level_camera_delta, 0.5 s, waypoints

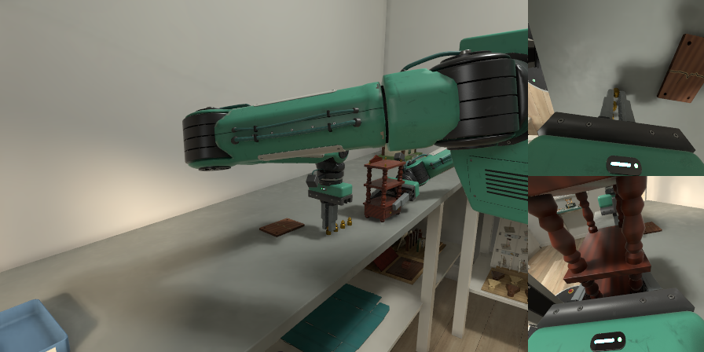R 354 328 986, -72 27 -64, -66 -1 75, 72. L 166 346 859, 0 100 0, -66 0 75, 10. Base. Camera 371, -1 23 97, 100 3 0

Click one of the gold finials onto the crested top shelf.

R499503500499500501490 L503462500500500500490 B500500500
